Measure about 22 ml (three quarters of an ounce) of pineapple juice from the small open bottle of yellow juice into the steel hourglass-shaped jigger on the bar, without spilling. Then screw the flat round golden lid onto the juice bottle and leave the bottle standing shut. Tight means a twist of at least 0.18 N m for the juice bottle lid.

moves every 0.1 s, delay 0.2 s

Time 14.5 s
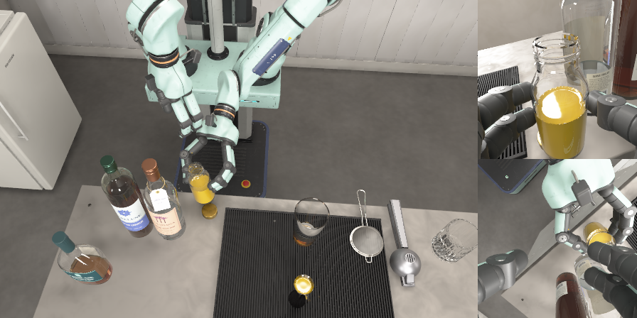C556 R459678397500600499560499420062t500457676i515541678m485541678e440635480 L469717381471534411406508534051t500541676i515468678m485467678e548633472

R524541467499521500500 L475505529500501503500
R523542470499521500500 L479502524500501502500
R520545472499522499500 L484500517
R517548475498523499500 L490499511500500501500
R511550481498522499500 L495499505
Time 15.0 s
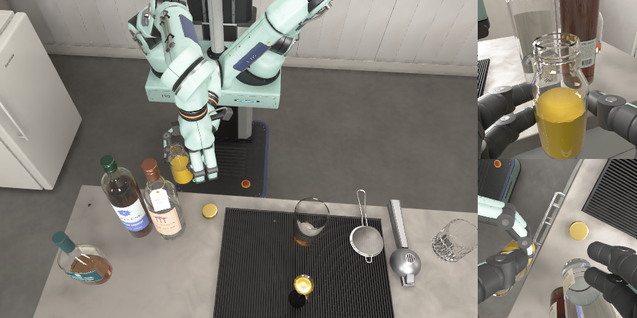C556 R472698380499600499527499404062t500457676i515541678m485541678e449656462 L454721398465531411407502537051t500541676i515468678m485467678e540635467

R505550487499521499500 L499499502
R499544493499518499500
R494537496499513500500
R494525498499508500500
R495517498
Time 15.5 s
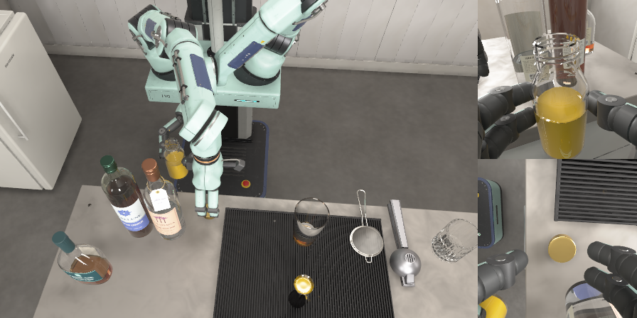C556 R476724371499600498489498401062t500457676i515541678m485541678e453666457 L451721401465531411407501537051t500541676i515468678m485467678e537635466

R497508499499501500500
R499503500
hold
hold
hold
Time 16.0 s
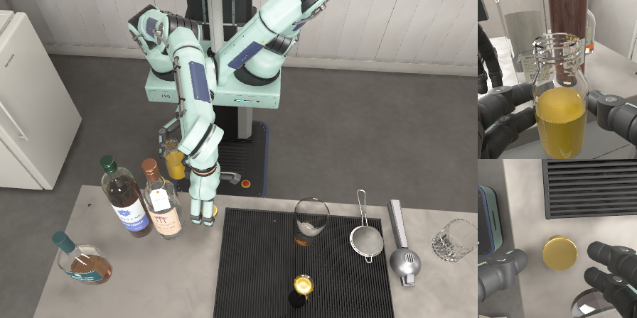C556 R474732370499600497482497402062t500457676i515541678m485541678e454665459 L451721401465531412407501537051t500541676i515468678m485467678e537635466

R500500500
R500502499
R500505499
R500506499
R500506499500500499500
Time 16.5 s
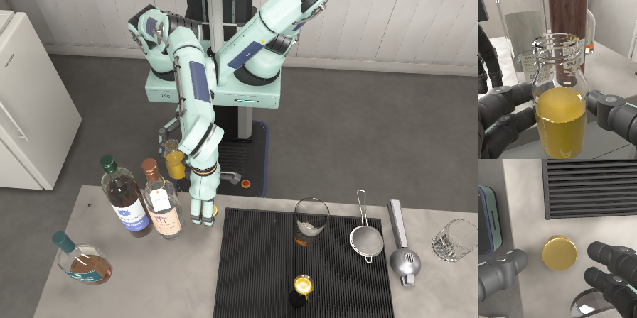C556 R474733370499600497482497402062t500457676i515541678m485541678e454665458 L451720401465531411407501537051t500541676i515468678m485467678e537635466

R500505500
R499506500
R500506500
R500506500e505503500
R500505500
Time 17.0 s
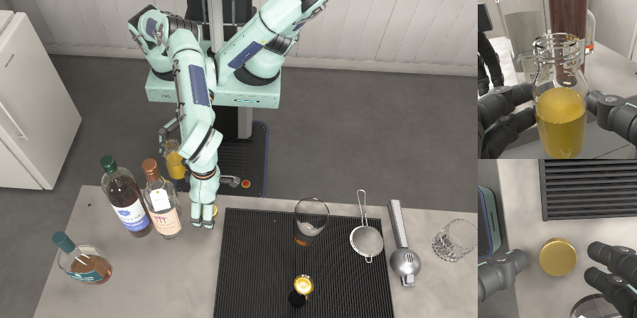C556 R474736369500600497482497402062t500457676i515541678m485541678e454665458 L451721401465531412407501537051t500541676i515468678m485467678e537635466

R500505500
R500505500
R500500500
hold
hold
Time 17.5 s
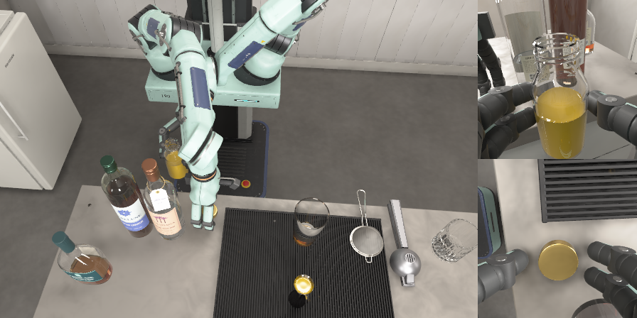C556 R474738370500600497482497402062t500457676i515541678m485541678e455666458 L451720401465531411407501537051t500541676i515468678m485467678e537635466

hold
hold
hold
hold
Rt500504500i500496500m500496500
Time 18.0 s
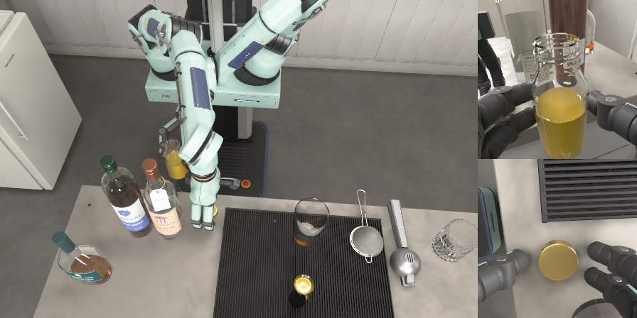C556 R474738369500600497482498402062t500457676i515541678m485541678e455666458 L451721401465531412407501537051t500541676i515468678m485467678e537635466

Rt500507500i500493500m500493500
Rt500510500i500490500m500490500
Rt500512500i500489500m500489500
Rt500512500i500488500m500488500
Rt500511500i500489500m500489500
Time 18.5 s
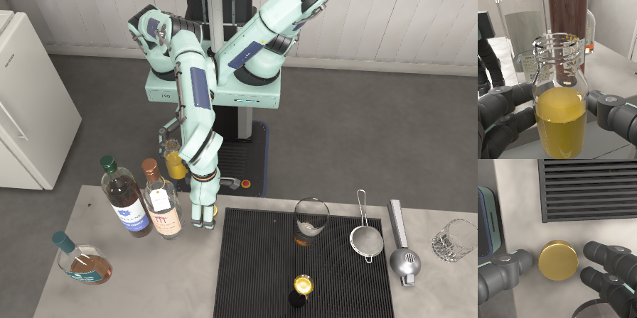C556 R474738370500600497482497402050t500463676i515535678m485535678e455666458 L451721401465531411407501537051t500541676i515468678m485467678e537635466

Rt500505498i500497499m500497499
Rt500514494i500491496m500491496
Rt500523491i500485494m500484494
Rt500523491i500484494m500483494
Rt500523491i500482494m500481494
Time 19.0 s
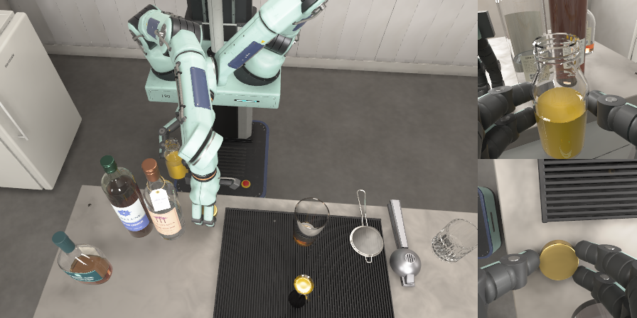C556 R474738369500600497482497402035t500471676i515528678m485528678e455666458 L451721401465531412407501537051t500541676i515468678m485467678e537635466

hold
R500495500t500522492
R500488500500499500500
R500480498500492500500
R501476495500483500500
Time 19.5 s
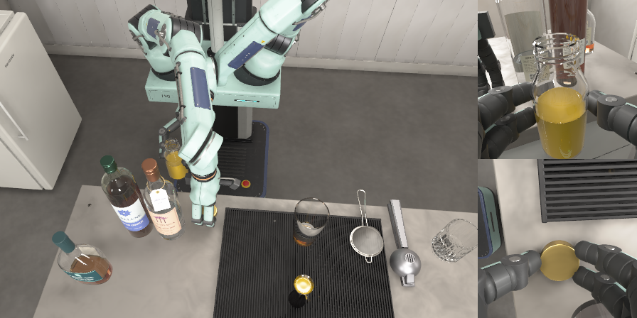C556 R474737369500600497482497402033t500472676i515527677m485528678e455666458 L451721401465531412407501537051t500541676i515468678m485467678e537635466

R500478494500476501500
R498482496501472501500
R498483499501470500500
R496482502500469500500
R495481505500469500500
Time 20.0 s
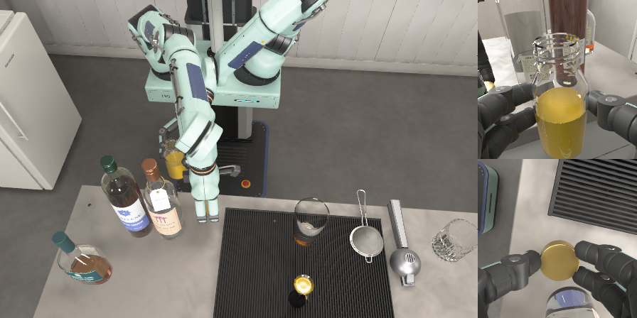C556 R474727367500600498514498401033t500472676i515527677m485528678e451670454 L451721401465531412407501537051t500541676i515468678m485467678e537635466

R495479507501469501500
R494479509501470501500
R492477510500470500500
R491475513500469500500
R490474515501469501500
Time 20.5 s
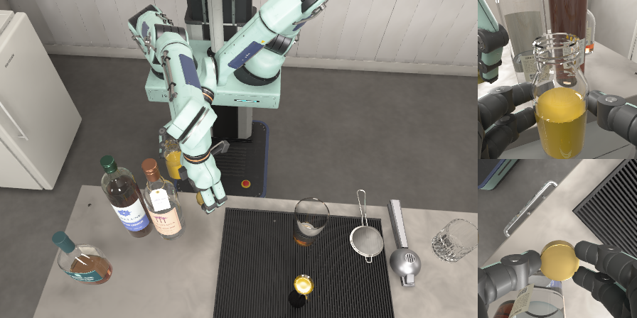C556 R471717370501600498564498423033t500472676i515527677m485528678e447667454 L451721401465531412407501537051t500541676i515468678m485467678e537635466

R489475516501469501500
R488475518500469501500
R486475521500469501500
R485476522501469501500e491473521
R484479521501470501500
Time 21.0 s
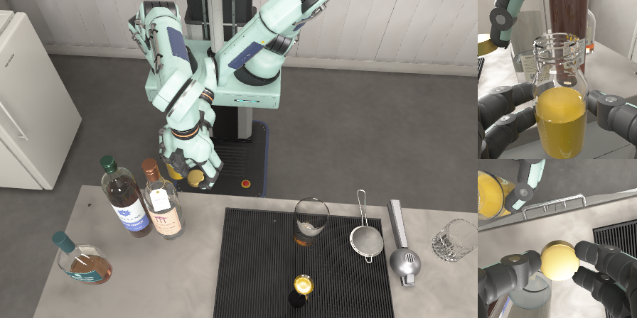C556 R466704377501600499595499470033t500472676i515527677m485528678e443653462 L452721401465531412407501537051t500541676i515468678m485467678e537635466

R484482522501471501500
R483487521501474500500
R485492519501478500500
R488496514500483501500
R492498511500488501500
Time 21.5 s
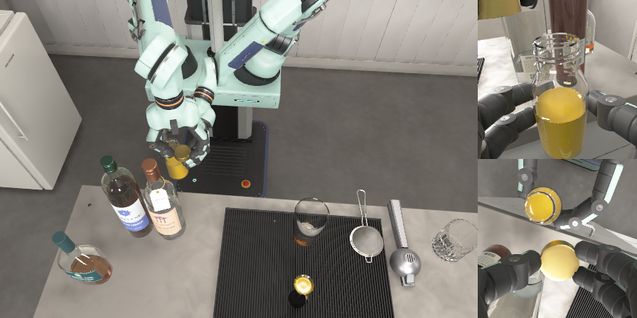C556 R458693389500600500597500523033t500472676i515527677m485528678e435638474 L451720401465531412407501537051t500541676i515468678m485467678e537635466

R496499506500494500500
R498500502501498500500
hold
hold
hold
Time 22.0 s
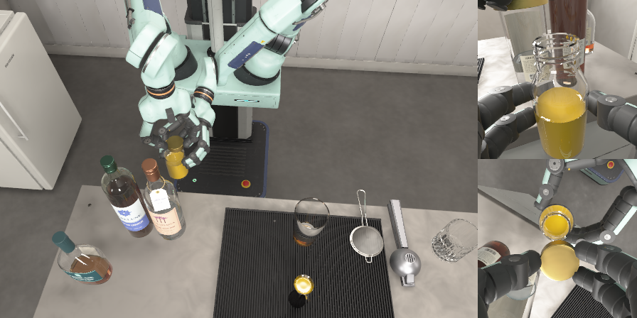C556 R454692393500600500591500541033t500472676i515527677m485528678e431633479 L451720401465531412407501537051t500541676i515468678m485467678e537635466

R497501505
R494504509
R491507514
R490509515
R493509511
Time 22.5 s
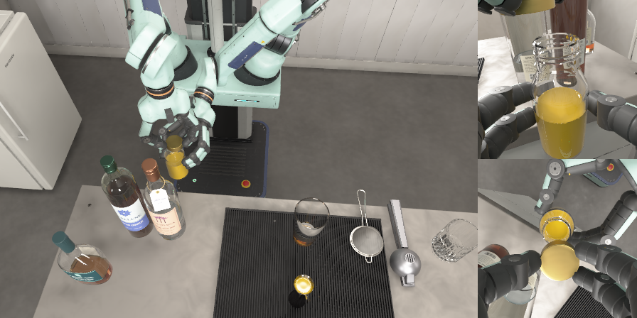C556 R452693395500600500591500541033t500472676i515527677m485528678e430632480 L451721401465531412407501537051t500541676i515468678m485467678e537635466

R497508506
hold
hold
hold
hold
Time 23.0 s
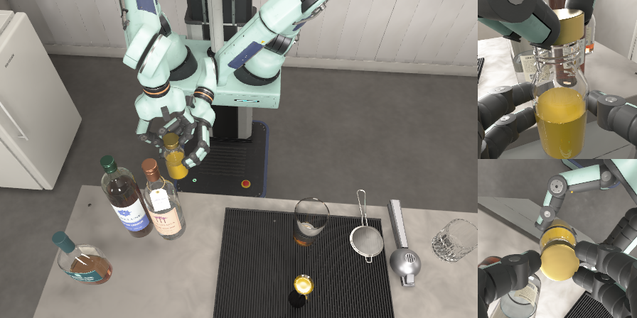C556 R449697400500600500591500541033t500472676i515527677m485528678e426628485 L451721401465531412407501537051t500541676i515468678m485467678e537635466

hold
R499502500
R499503500
R500504500
R500505500
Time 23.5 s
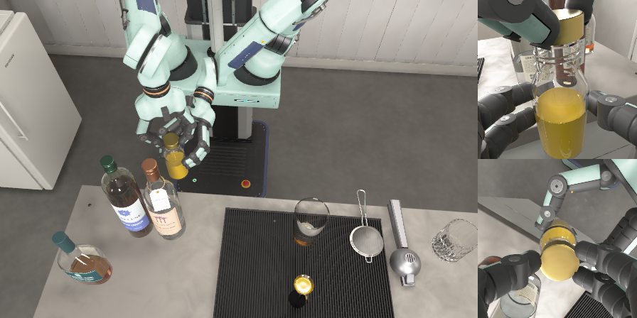C556 R449698400500600500591500541033t500472676i515527677m485528678e426628485 L451721401465531412407501537051t500541676i515468678m485467678e537635466

R500506501
R500505501
R500505500499500500500
R500505500
R500506500
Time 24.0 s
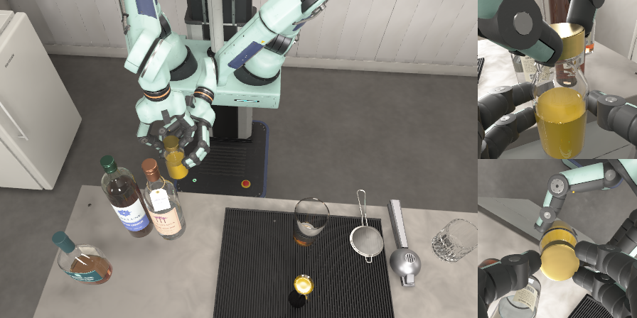C556 R449700400500600501591500541033t500472676i515527677m485528678e426628485 L451721401465531412407501537051t500541676i515468678m485467678e537635466

R499506500
R500499500 L500499500
hold
hold
hold
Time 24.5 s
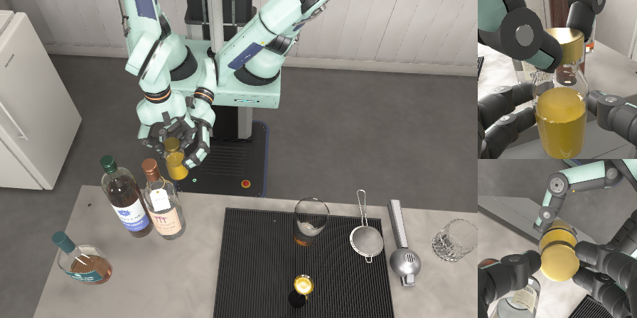C556 R449701399500600500591500541033t500472676i515527677m485527677e426628485 L451721401465531412407501537051t500541676i515468678m485467678e537635466

hold
L500499501
R499500500500504500500
R499500501500515500500
R500501501500525500500
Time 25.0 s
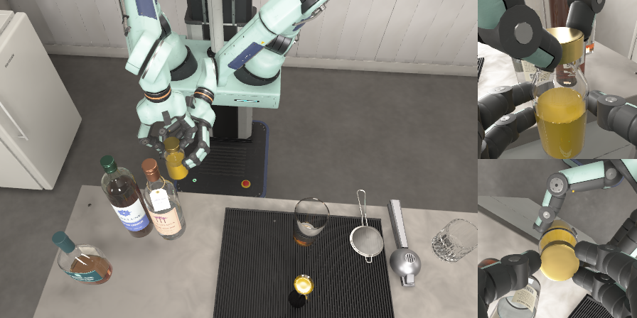C556 R449701399500600500591500541033t500472676i515527677m485527677e426628485 L451721401465531411407501537051t500541676i515468678m485467678e537635466

R500501501500530501500
R500501501500530501500
R500501500500530500500
R500501500500530500500
R500500501500530500500
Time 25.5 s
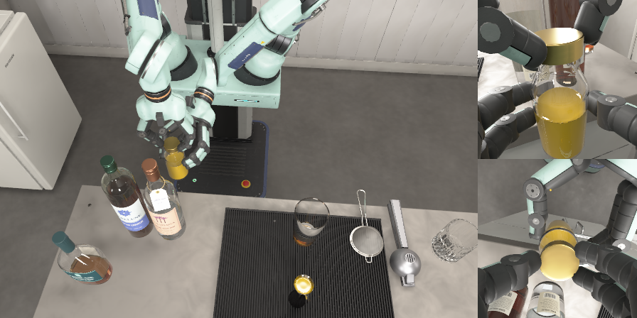C556 R449701400500600500600500500033t500472676i515527677m485527677e428628486 L451721401465531412407501537051t500541676i515468678m485467678e537635466

R500500501500529500500
R500501501500529500500
R500501501500530501500
R501501501500530501500
R501501501500530500500
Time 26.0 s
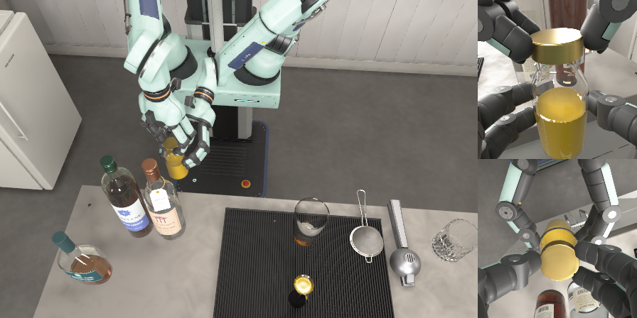C556 R449701400500600500586499449033t500472676i515527677m485527677e432628487 L451721401465531412407501537051t500541676i515468678m485467678e537635466

R501501501500529500500
R500501500501529500500
R501501500501530500500
R501501500500530500500
R501501501500530500500
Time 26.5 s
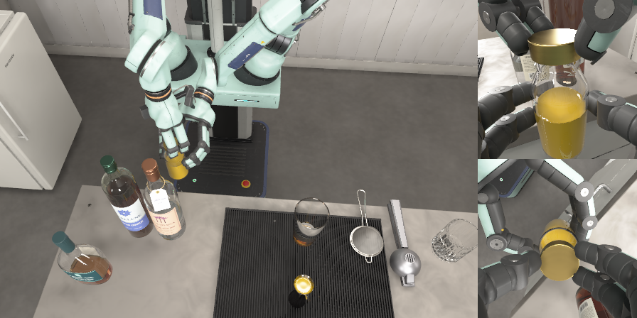C556 R450702400500600500547500412033t500472676i515527677m485527677e436629488 L451721401465531412407501537051t500541676i515468678m485467678e537635466

R500501501500529500500
R501501500500529500500
R501501500500530500500
R501501501501530500500
R501501501501530500500
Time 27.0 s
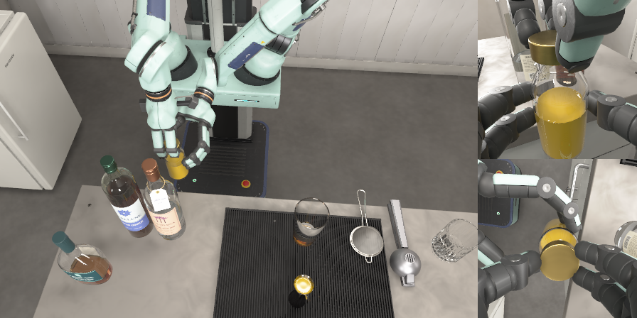C556 R450702400500600499495499400033t500472676i515527677m485527677e441630489 L451721401465531412407501537051t500541676i515468678m485467678e537635466

R501501500500530500500
R501501500500529500500
R500501500500529500500
R500501500500530500500
R501501500500530500500
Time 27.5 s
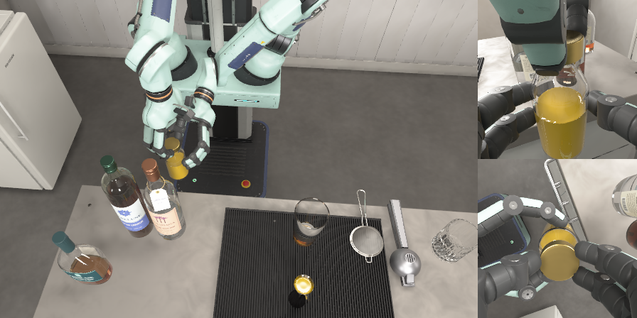C556 R450702400500600500444500417033t500472676i515527677m485527677e447631489 L452721401465531412407501537051t500541676i515468678m485467678e537635466

R501500500500530500500
R501501500500529500500
R500501500500529500500
R500501499500530500500
R500501499500530500500
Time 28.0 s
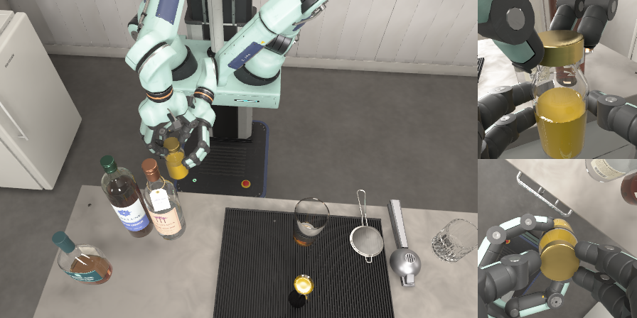C556 R450702400500600499409499458033t500472676i515527677m485527677e453634489 L451721401465531412407501537051t500541676i515468678m485467678e537635466

R500501500500529500500
R500501500500529499500
R500501500500530499500
R500501499500530500500
R500501500500530500500
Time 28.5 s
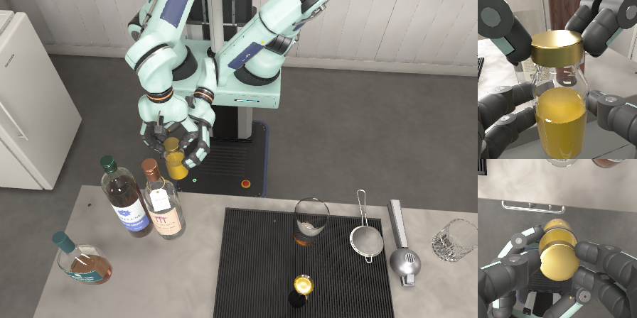C556 R450702400500600499401500511033t500472676i515527677m485527677e460638488 L451721401465531412407501537051t500541676i515468678m485467678e537635466

R500501500500529500500
R500501500500529500500
R500501500500527500500
R500501500500524500500
R499501500500521500500
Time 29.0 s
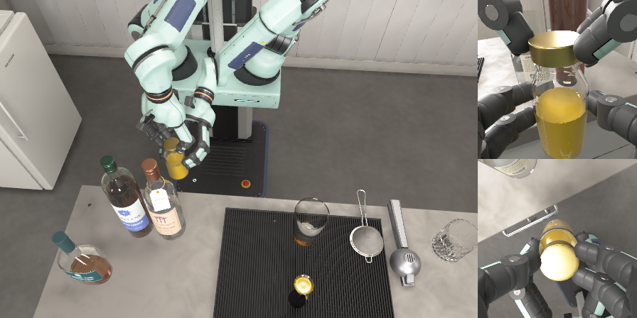C556 R450702399500600499420500560033t500472676i515527677m485527677e466644486 L451721401465531412407501537051t500541676i515468678m485467678e537635466

R499502500500518500500
R500502500500517500500
R500501500500517500500
R500501500501514500500
R499501500500510499500 Lt500475493i500521493m500521494
